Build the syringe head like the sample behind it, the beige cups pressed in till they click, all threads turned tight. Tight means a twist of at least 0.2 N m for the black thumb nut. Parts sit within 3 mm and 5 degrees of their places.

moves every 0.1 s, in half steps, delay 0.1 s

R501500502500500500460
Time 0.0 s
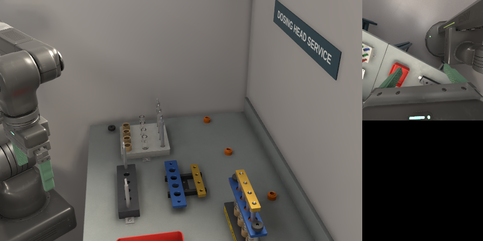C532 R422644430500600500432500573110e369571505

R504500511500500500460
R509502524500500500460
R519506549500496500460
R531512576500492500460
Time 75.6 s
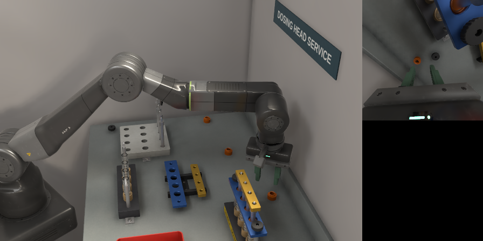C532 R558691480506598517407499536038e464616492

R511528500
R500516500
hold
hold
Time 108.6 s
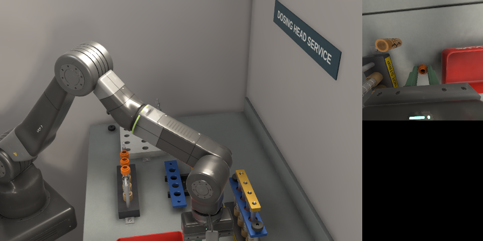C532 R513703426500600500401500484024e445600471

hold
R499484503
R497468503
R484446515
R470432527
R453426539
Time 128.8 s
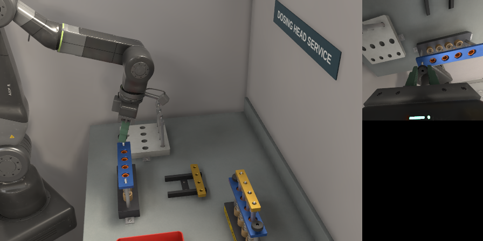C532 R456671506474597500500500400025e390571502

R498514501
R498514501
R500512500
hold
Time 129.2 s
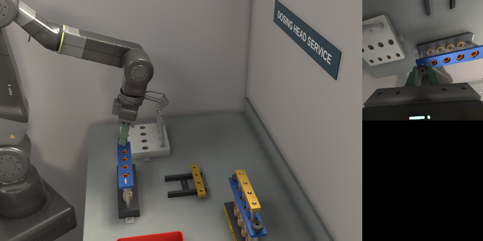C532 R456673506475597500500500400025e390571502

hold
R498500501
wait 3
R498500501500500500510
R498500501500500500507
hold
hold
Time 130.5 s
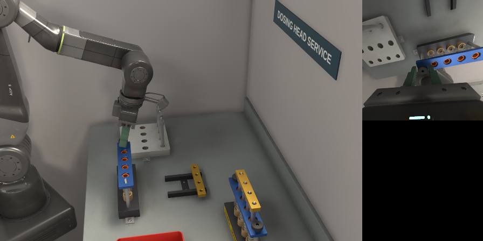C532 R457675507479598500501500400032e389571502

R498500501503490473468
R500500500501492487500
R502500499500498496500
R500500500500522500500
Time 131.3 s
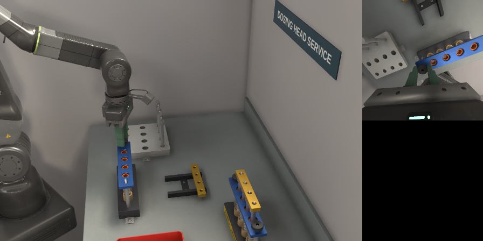C532 R456675507500600500475500403024e377570499

R501500497498620501500
R501500497498620501500
R499500498500622500500
R499500498498622501500
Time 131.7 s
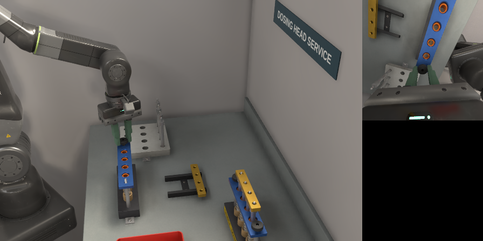C532 R456675507500600501409500457024e377570499

R499500496498622501500
R499500496500620500500
R497500497501620502500
R497500497501622502500
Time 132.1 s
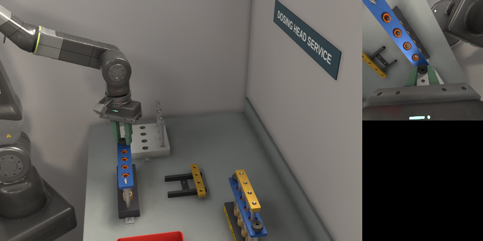C532 R457675507501600500410500544024e377570499

R497500497499622503500
R497500497501622502500
R495500498501622502500
R496502500501620502500
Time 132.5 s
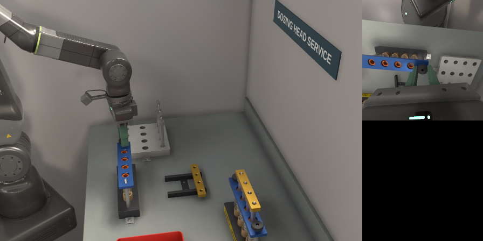C532 R457675507501600500478500598024e377570499

R496502500501620502500
R496502500501622502500
R496502500501622502500
R496502501501622502500
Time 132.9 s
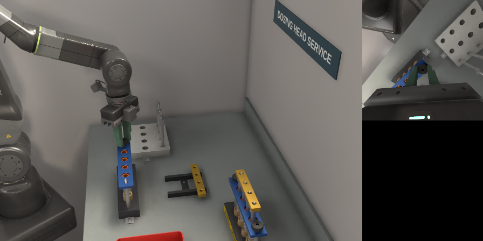C532 R457675506500600500562500578024e377570499

R496502501500620500500
R496502501500620500500
R497502503500622500500
R499502503500622500500
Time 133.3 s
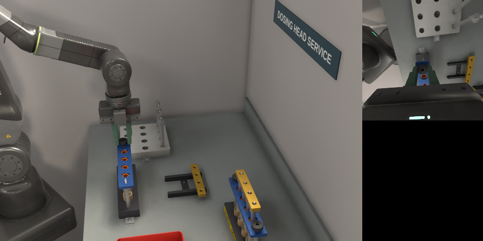C532 R457675506500600499600500501024e377570499

R499502503502620499500
R499502503502602499500
R501502502500580500500
R501502502500548500500
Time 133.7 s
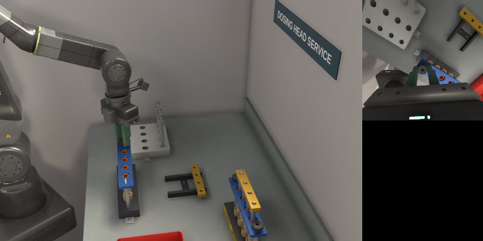C532 R456675506500600500568500426024e377570499

R501502502500520500500
hold
hold
R500500500
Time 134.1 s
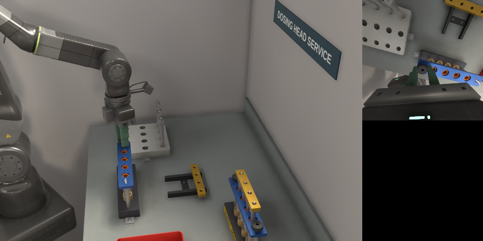C532 R456675506500600500550500413024e377570499

hold
hold
hold
R500500500500500500510
R500500500500500500507
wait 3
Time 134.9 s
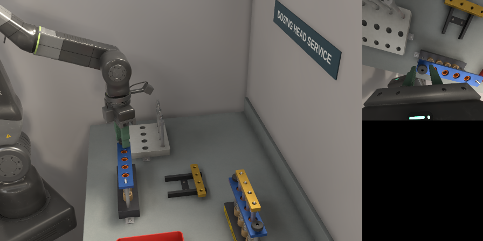C532 R456675506500600500550500413034e377570499

R499500503500482500500
R501500502500456500500
R500500500500426500500
R500500500500400500500
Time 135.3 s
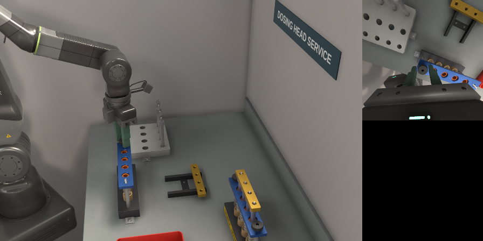C532 R456675506500600500562500422031e377570499

R498500501500384500500
R498500501500380500500
R500500500500380500500
R500500500500380500500
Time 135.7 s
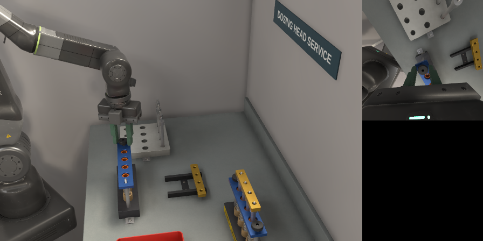C532 R456675506500600500600500491031e377570499

R500500500500378500500
R498498501500378500500
R498498501500380500500
R500500500500380500500
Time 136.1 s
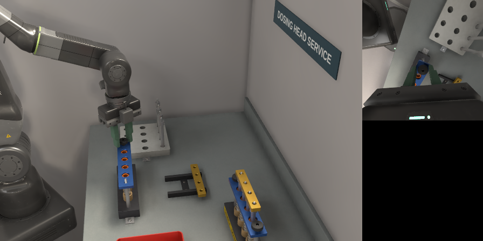C532 R456675506500600500570500572031e377570499

R500500500500380500500
R500500500500380500500
R500500500500380500500
R500500500500380500500
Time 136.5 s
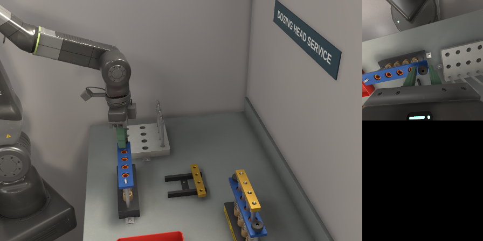C532 R456675506500600500488500599031e377570499

R498500501498380501500
R498500501498378501500
R501500502500378500500
R501498502502380499500
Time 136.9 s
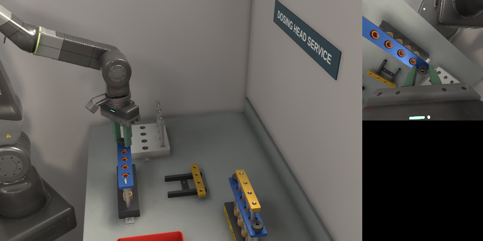C532 R456675506500600500415500553031e377570499

R498498501500380500500
R498500501500380500500
R500500500500380500500
R500500500500380500500
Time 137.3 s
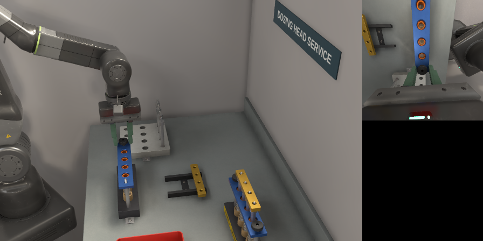C532 R456675507500600500405500467031e377570499

R500500500500380500500
R498500501500380500500
R498498501502394499500
R498498501502414499469
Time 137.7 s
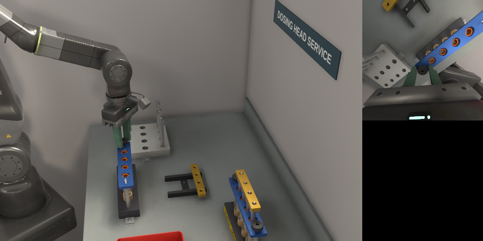C532 R456675506499600500466500406031e377570499

R500500500500446500500
R500500500499476498500
hold
R500500500500500500500
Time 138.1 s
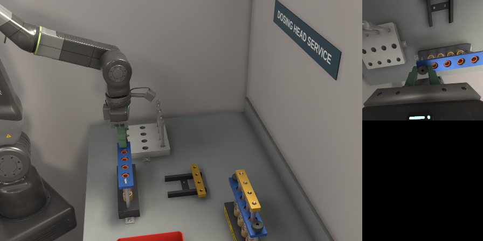C532 R456675507500600500508500400025e377570499

R500500500500518500500
R500500500500544500500
R500500500500576500500
R500500500500602500500
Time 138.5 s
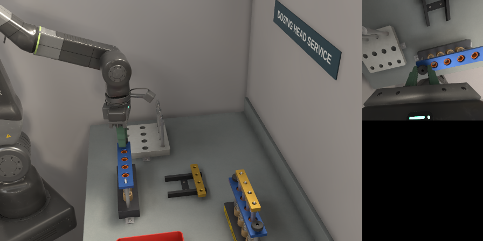C532 R456675507500600500494500400024e377570499

R500500500500616500500
R499500498500620500500
R499500498500620500500
R499500498500620500500
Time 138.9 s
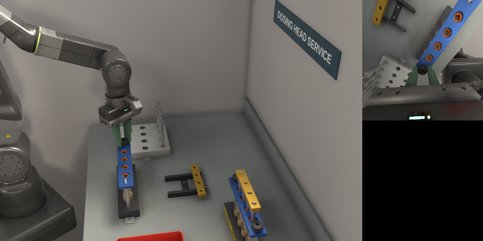C532 R456675507500600500423500436024e377570499

R499500498500620500500
R499500498500620500500
R497500499500620500500
R497500499500620500500
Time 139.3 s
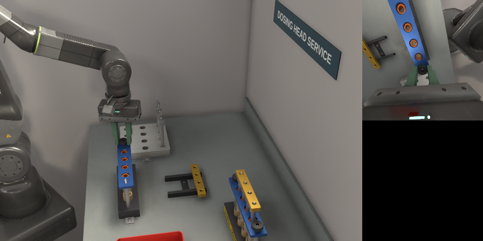C532 R457675507501600500402500519024e377570499

R497500499501622502500
R497500499501622502500
R497500499501620502500
R497500499500620500500
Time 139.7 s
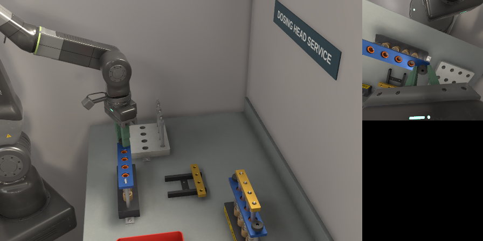C532 R457675507500600500453500588024e377570499

R497500499500620500500
R497500499500620500500
R497500499500622500500
R497500499500622500500
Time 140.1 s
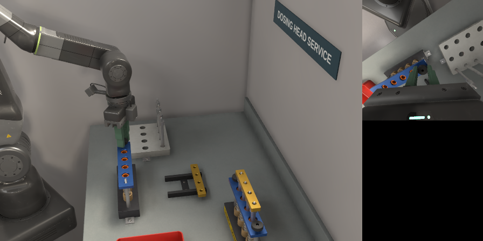C532 R457676506500600499539500592024e377570499

R498500501502620499500
R498500501502620499500
R498500501500620500500
R498500501500620500500
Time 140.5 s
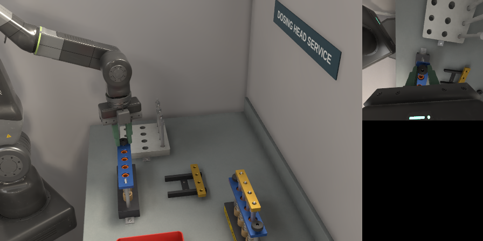C532 R457676506500600500596500527024e377570499

R498500501500620500500
R498500501500620500500
R498500501500608500500
R498500501500586500500
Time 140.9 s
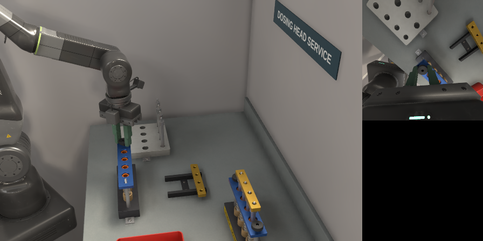C532 R456676506500600500582500443024e377570499

R498500501500554500500
R500500500500524500500
hold
hold
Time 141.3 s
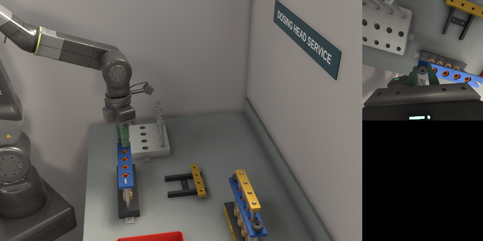C532 R456676506500600500550500413024e377570499

R500500500500498500510
R500500500500498500508
hold
hold
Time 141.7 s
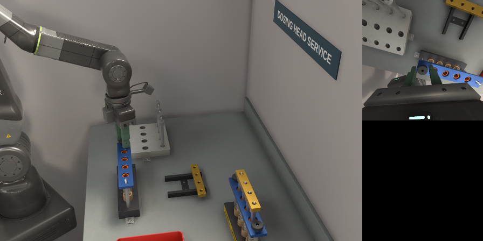C532 R456676506500600500550500414034e377570499

R498500501500494500500
R498500501500470500500
R498498501500442500500
R500498500500412500500
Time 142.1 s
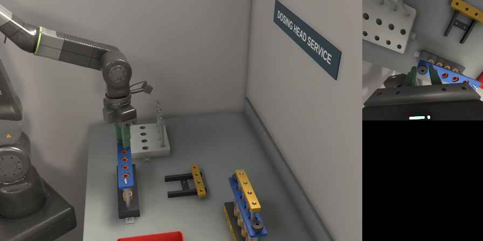C532 R456676506500600500563500422032e377570499

R500500500500390500500
R500500500500382500500
R498500501500380500500
R498500501500380500500
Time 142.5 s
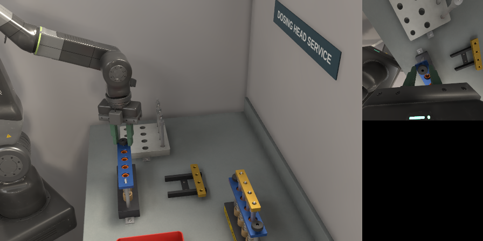C532 R456676506500600500600500491032e377570499

R500500500500380500500
R500500500500380500500
R500498500500380500500
R498498501500378500500
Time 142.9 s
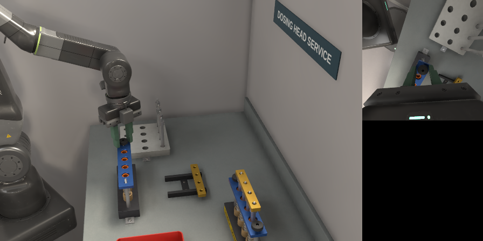C532 R456676506500600500570500571032e377570499

R498500501500378500500
R500500500500380500500
R500500500500380500500
R500500500500380500500
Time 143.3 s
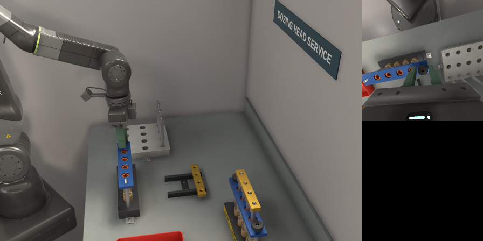C532 R456676506500600500488500599032e377570499

R498500501500380500500
R498500501500380500500
R500500500500380500500
R500498500500380500500
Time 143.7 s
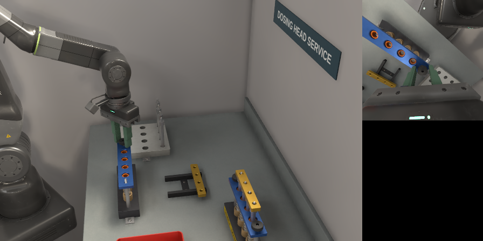C532 R456676506500600500415500553032e377570499

R501498502500380500500
R498500501500378500500
R500500500499378498500
R500500500499380498500
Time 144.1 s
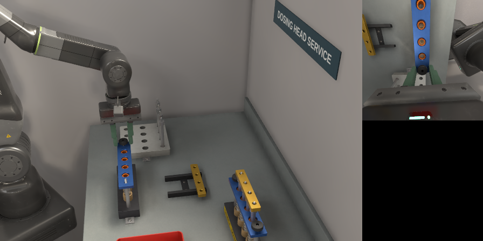C532 R456676506500600500406500467032e377570499

R498500501500380500500
R498500501500380500500
R500498500500384500500
R500498500500404500500
